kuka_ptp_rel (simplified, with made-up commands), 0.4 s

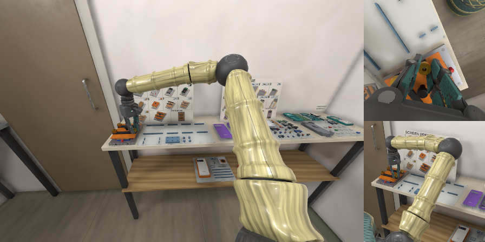R joints 131 33 53 95 -57 -77 34, 772 -162 63, 0 0 -100, -22 98 0, 23. Torso joints 409. Base. Head -35 28. Camera 125 -53 433, 72 -50 -48, -57 -82 0

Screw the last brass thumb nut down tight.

PTP_REL {A1 4.72, A2 -3.67, A3 -7.85, A4 -0.05, A5 5.96, A6 4.40, A7 42.75}
GRIP(17.0)
